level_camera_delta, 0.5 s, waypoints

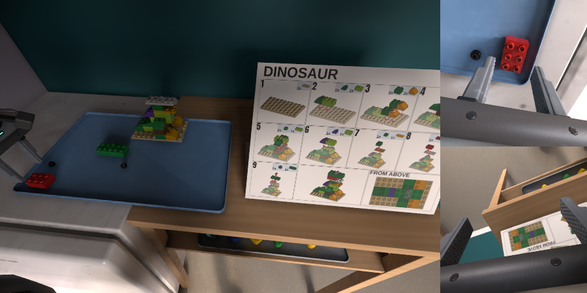R 351 201 61, 0 100 0, -97 0 26, 110. L -449 367 288, -1 100 0, -12 0 -99, 46. Base. Head 15 46. Camera 433, 0 72 70, 100 0 0

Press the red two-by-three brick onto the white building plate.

R500500500 L500534500 B500500500
